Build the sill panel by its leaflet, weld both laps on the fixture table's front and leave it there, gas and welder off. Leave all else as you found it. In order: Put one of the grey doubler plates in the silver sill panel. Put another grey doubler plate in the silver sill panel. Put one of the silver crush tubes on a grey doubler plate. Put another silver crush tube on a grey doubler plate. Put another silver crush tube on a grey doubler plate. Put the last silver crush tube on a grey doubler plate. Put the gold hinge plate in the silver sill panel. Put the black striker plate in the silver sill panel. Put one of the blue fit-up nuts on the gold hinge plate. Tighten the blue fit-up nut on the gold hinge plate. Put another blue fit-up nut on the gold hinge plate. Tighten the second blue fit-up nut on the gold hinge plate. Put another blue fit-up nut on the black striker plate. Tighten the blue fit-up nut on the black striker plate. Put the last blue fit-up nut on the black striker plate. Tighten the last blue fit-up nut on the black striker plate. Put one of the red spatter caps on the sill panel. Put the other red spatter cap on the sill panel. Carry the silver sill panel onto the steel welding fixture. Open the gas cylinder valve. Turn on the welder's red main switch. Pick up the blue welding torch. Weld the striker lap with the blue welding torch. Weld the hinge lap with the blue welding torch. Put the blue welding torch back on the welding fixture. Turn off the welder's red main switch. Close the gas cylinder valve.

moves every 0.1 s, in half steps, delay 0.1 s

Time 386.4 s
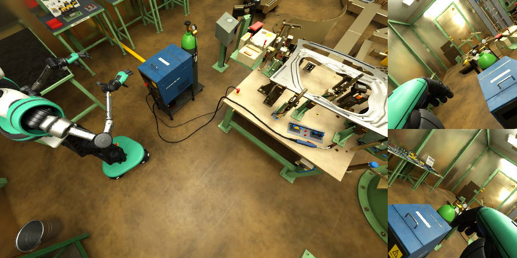C566 R370699443514587548524450583086t515496624i521597625m504597625r488598621l472598606e356694319 L277699492533587538444550434086t515504624i521403625m504403625r487402621l472402605e177705426

B525556446
B527560441
B530564437
B531567434
B532569433
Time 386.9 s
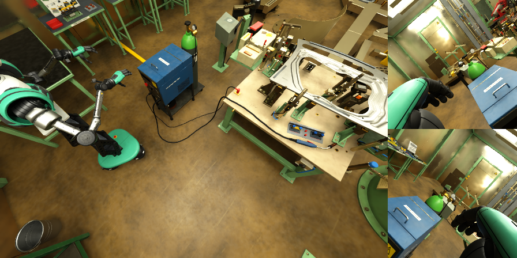C566 R366699444523587544539450577086t515496624i521597625m504597625r488598621l472598606e329694325 L284699510539587531433550446086t515504624i521403625m504403625r487402621l472402605e173705464

B532570433
B532569433
B531568433
B530565435
B529563439
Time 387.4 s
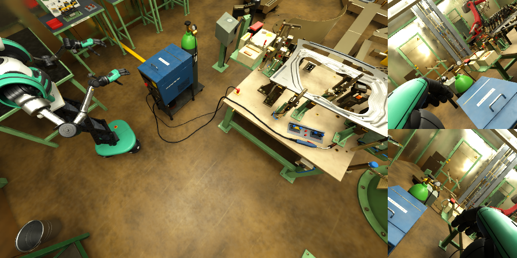C566 R361699447532587538556450566086t515496624i521597625m504597625r488598621l472598606e298694339 L297699531546587521422550463086t515504624i521403625m504403625r487402621l472402605e179705511

B526559444
B524554448
B521547454
B518541460
B514534467
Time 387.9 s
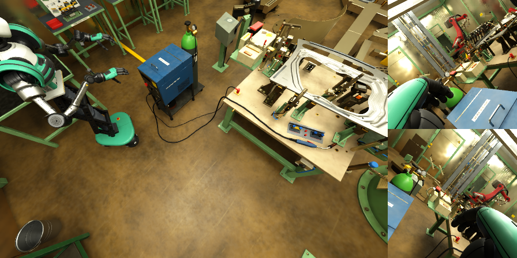C566 R358698451539587530568450554086t515496624i521597625m504597625r488598621l472598606e276694356 L311699545549587512416550479086t515504624i521403625m504403625r487402621l472402605e192705548

B511527474
B507518483
B504510491
B502505495
B503509490
